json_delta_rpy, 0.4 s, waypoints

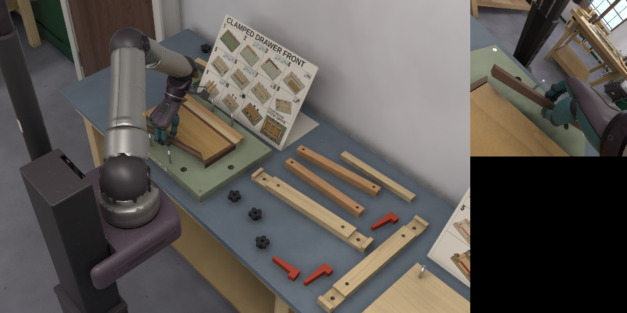R 393 318 76, 0 0 -100, -98 -21 0, 9, tips 15 34 123, 23 58 124, 6 58 124, -10 43 56, -22 41 51. Base. Camera -388 -896 1440, 46 53 -71, 75 -66 0

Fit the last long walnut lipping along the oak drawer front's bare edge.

{"arm": {"position": {"x": 3.3, "y": -0.7, "z": -24.9}, "rotation": {"roll": 0.1, "pitch": -0.1, "yaw": -0.2}, "grip": 0.00, "thumb": {"thumb_x": 1.0, "thumb_y": 6.8, "thumb_z": -1.9}, "index": {"index_x": 0.0, "index_y": -2.0, "index_z": 0.0}, "middle": {"middle_x": 0.0, "middle_y": -3.0, "middle_z": -1.0}, "ring": {"ring_x": -0.1, "ring_y": 0.2, "ring_z": -0.2}, "little": {"little_x": 0.6, "little_y": -0.8, "little_z": 0.4}}, "base": {"forward": 0.0, "left": 0.5, "turn_left": 0.0}}
